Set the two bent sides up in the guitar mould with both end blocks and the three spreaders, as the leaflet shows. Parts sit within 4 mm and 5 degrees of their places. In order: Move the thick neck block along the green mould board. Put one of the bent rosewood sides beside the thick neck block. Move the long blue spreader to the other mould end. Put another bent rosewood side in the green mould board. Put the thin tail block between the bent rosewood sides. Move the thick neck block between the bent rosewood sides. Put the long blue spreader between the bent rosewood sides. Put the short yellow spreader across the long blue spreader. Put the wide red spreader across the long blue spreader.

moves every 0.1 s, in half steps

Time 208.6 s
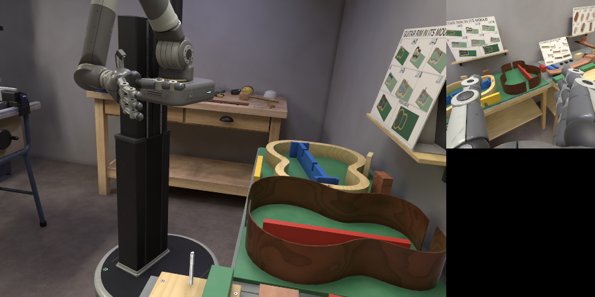C519 R457543490586510451450520416152t500408676i530590678m500590678r470590678e426443535

hold
B502500495
B507500481
B513500463
B518499449
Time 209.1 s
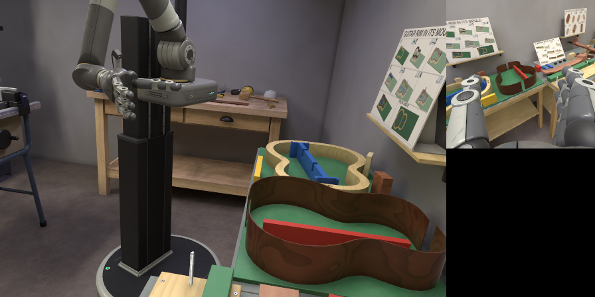C519 R453543487582510444443520420152t500408676i530590678m500590678r470590678e425443535

R499500498 B520499440
B521499438
B520499442
B517499452
B512499468
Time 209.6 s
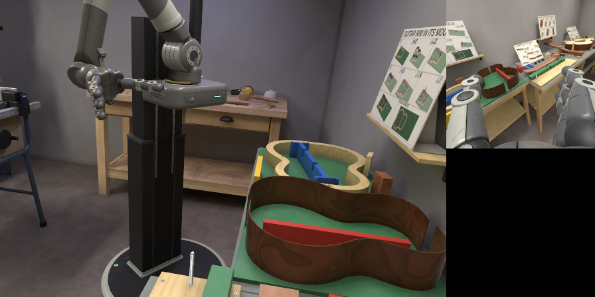C519 R438543481569510428428520433152t500408676i530590678m500590678r470590678e421443534

B505500486
R501500502
hold
hold
hold
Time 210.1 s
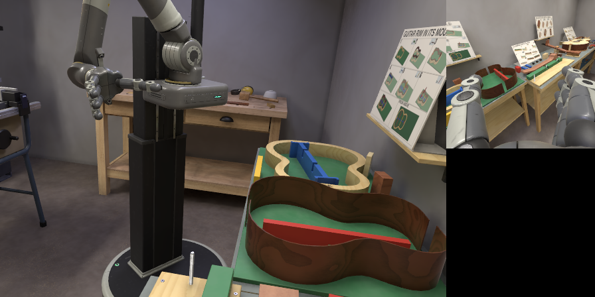C519 R437543481568510427427520434152t500408676i530590678m500590678r470590678e421443534

hold
hold
R514504489500498503500t500507500i500493500m500493500r500493500
R532508476501494504500t500512500i500488500m500488500r500488500
R553514460500490507500i500489500m500489500r500489500
R570518450500488510500t500509499i500490499m500490499r500490499
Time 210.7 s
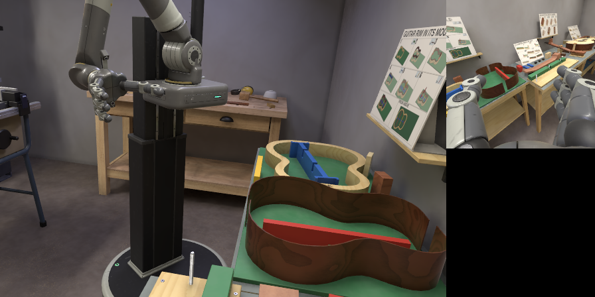C519 R444545476571512431430517431138t500418677i530579679m500579679r470579679e424443530

R581520444500486513500t500507499i500489499m500489499r500489499
R588522444501484514500t500507500i500489500m500489500r500489500
R591522449501484514500t500507500i500488500m500488500r500488500
R595522453500484513500t500507500i500487500m500487500r500487500
R597522457501484514500t500508500i500488500m500488500r500488500
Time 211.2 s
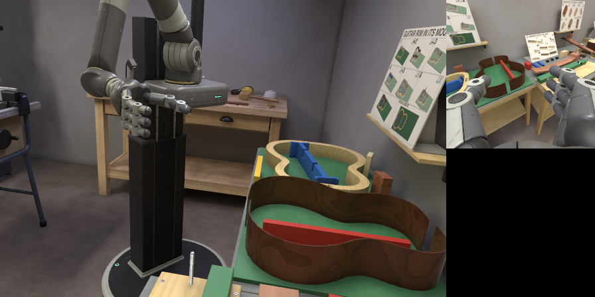C519 R468551462579520442440509420112t500428676i530563678m500563678r470563678e438444520

R598522461501486514500t500508499i500489500m500489500r500489500
R602522469501486514500t500509499i500495500m500495500r500495500
R604522474501484514500t500510500i500496500m500496500r500496500
R604520479500484513500t500510500
R605520486500486513500t500502500i500498500m500498500r500498500
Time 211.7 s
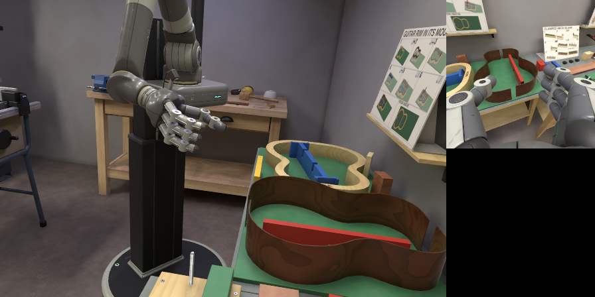C519 R494557454584529454451503413092t500438676i530553678m500553678r470553678e455444514

R605520493501486514500t500510500i500493500m500493500r500493500
R606520500501486514500t500504500i500499500m500499500r500499500
R605520506500486513500t500505500
R604520512500486513500
R604518519501488512500
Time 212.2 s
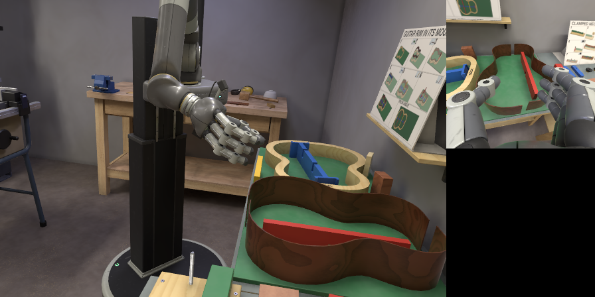C519 R526564455586540468466498406082t500446676i530551678m500551678r470551678e470444513

R605516526500488510500
R602516533500488510500
R601516537500488510500
R599514541498488511500
R597514545500490510500
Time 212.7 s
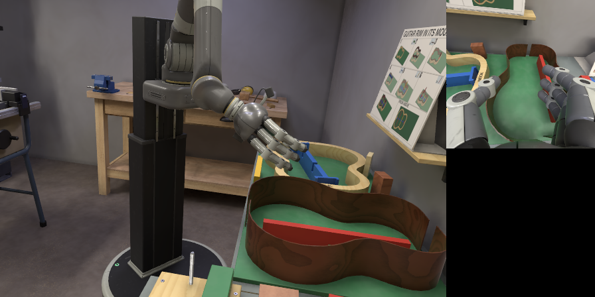C519 R554569464585548478478495403081t500446676i530551678m500551678r470551678e485445517

R595514549500490510500
R593514553499490508500
R592512556499490508500
R592512556500490507500
R594512555500490507500
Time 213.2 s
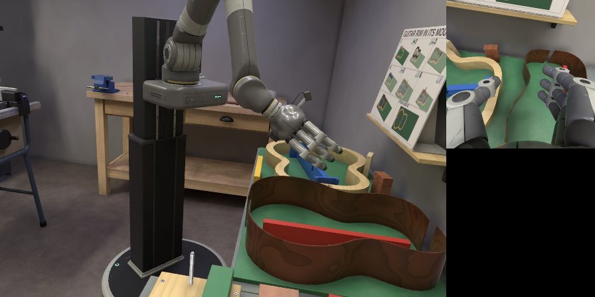C519 R580573479583555487488494401082t500446676i530551678m500551678r470551678e499445522

R591514554499490508500
R592512556499490508500e542510519
R592512556499490508500
R591512554499492508500
R588516554500492507500
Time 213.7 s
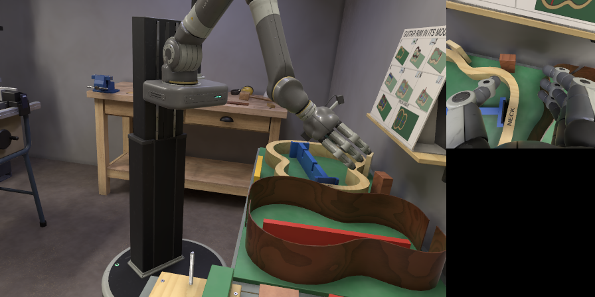C519 R603577493580560494497493400082t500446676i530551678m500551678r470551678e511449528

R577530545500492507500
R558544534499494506500
R533542520500496503500
R512532509
R501518502
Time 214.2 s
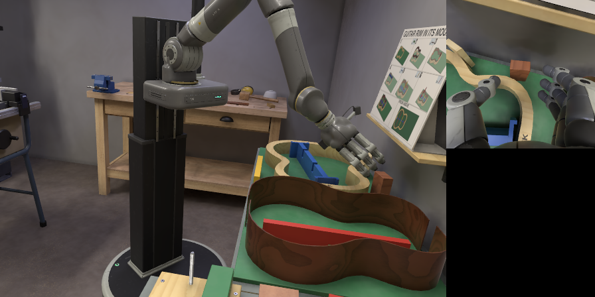C519 R619587503577564498504493400082t500446676i530551678m500551678r470551678e522457528

hold
hold
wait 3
R499500498
hold
hold
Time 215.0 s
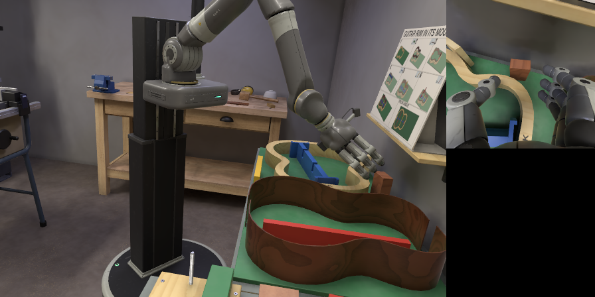C519 R619588503577564498504493400082t500446676i530551678m500551678r470551678e523458528

hold
R512510499t500505500i500495500m500495500r500495500
R526522498e516524488
R536530498i500495500m500495500r500495500
R540532500i500499500m500499500r500499500
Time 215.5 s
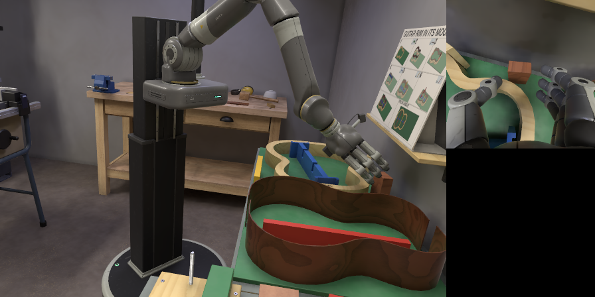C519 R625593503577564498504493400073t500450676i530547678m500547678r470547678e526462526

R541534501t500508499i500496500m500496500r500496500
R540534503t500503500i500499500m500499500r500499500
R536530501t500507500i500496500m500496500r500496500
R527522500t500498500i500501500m500501500r500501500
R514512502
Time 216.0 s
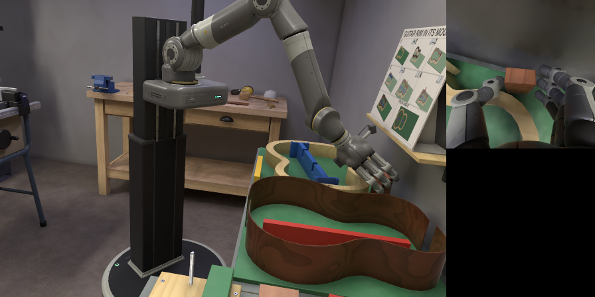C519 R634600503577564498504493400065t500455676i530544678m500544678r470544678e533472526

hold
R500498500
hold
Rt500504500i500496500m500496500r500496500
Rt500512500i500488500m500488500r500488500
hold
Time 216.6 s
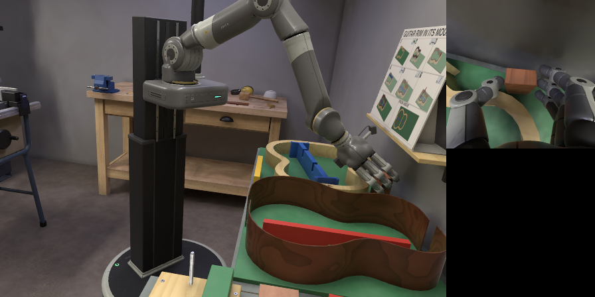C519 R634601503577564498504493400063t500455676i530542678m500542678r470542678e534472526

Rt500503500i500499500m500499500r500499500
Rt500511498i500497499m500495499r500497499
Rt500521494i500492498m500489497r500493498
Rt500527492i500486497m500484497r500487497
Rm500483496r500490498
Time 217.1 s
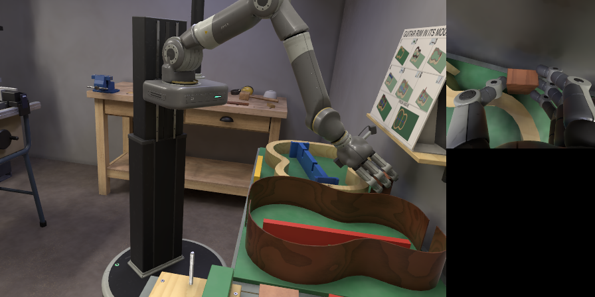C519 R634601503577564498504493400054t500463675i530538678m500540678r470533677e534472526

Rt500526492i500482496m500478495r500490498
hold
Rt500525493i500484497
Rm500479496
R501494504500500497500
R503488510500502493500
R505484514498502491500t500523494i500489498m500479495
